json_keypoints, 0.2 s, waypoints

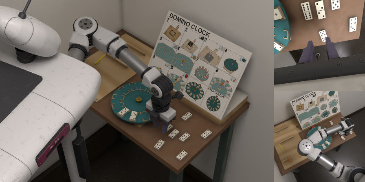R 518 -251 80, 1 1 -100, -26 -97 -1, 32. Base. Camera -527 -735 1422, 62 35 -70, 47 -88 -2
{"arm": {"points": [517.6, -251.9, 200.1, 525.1, -226.0, 80.3, 511.8, -276.2, 79.9]}, "base": [0.0, 0.0, 0.000]}

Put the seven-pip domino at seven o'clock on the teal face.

{"arm": {"points": [505.3, -303.7, 200.1, 512.1, -278.6, 80.1, 498.7, -328.7, 80.1]}, "base": [-0.2, -0.1, 0.000]}
